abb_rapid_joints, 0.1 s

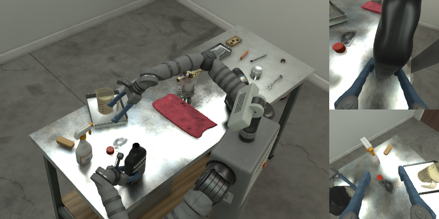R joints 103 21 -91 92 -114 67 8, 632 76 234, 44 47 -76, 75 -66 3, 88. L joints 22 50 -15 112 -111 105 -90, 434 200 54, -5 -76 -64, -100 6 0, 53. Camera -200 1141 1599, 33 -63 -70, -84 -53 8
T_ROB_R: MoveAbsJ [103.5,21.2,-91.0,91.6,-113.6,66.9,7.9], vmax, fine, tool0;
T_ROB_R: g_MoveTo 88.0;
T_ROB_L: MoveAbsJ [21.9,50.2,-15.4,111.7,-111.0,105.2,-90.1], vmax, fine, tool0;
T_ROB_L: g_MoveTo 53.5;

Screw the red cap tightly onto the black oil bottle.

T_ROB_R: MoveAbsJ [98.1,18.9,-92.7,90.4,-111.9,64.1,1.7], vmax, fine, tool0;
T_ROB_R: g_MoveTo 69.8;
T_ROB_L: MoveAbsJ [22.0,50.2,-15.3,111.7,-110.8,105.3,-90.2], vmax, fine, tool0;
T_ROB_L: g_MoveTo 44.1;
